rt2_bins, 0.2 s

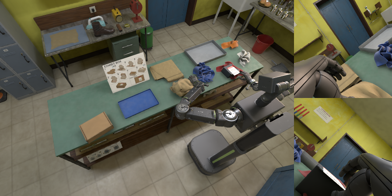R 450 -412 903, 79 2 -61, 61 1 79, 30, tips 13 18 105, 17 61 105, 4 61 105, -10 61 102, -23 63 92. L 546 118 998, 33 -23 -91, -92 15 -37, 44, tips 13 -11 104, 18 -67 105, 4 -68 105, -10 -69 102, -23 -70 92. Base. Camera -107 884 2177, 48 -22 -85, -43 -90 -1

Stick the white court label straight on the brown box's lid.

0 142 129 126 127 125 127 173 128 128 128 128 127 128 128 127 128 128 127 128 128 127 128 128 128 128 128 128 128 117 128 128 128 128 128 128 128 128 128 128 128 128 128 128 128 128 128 128
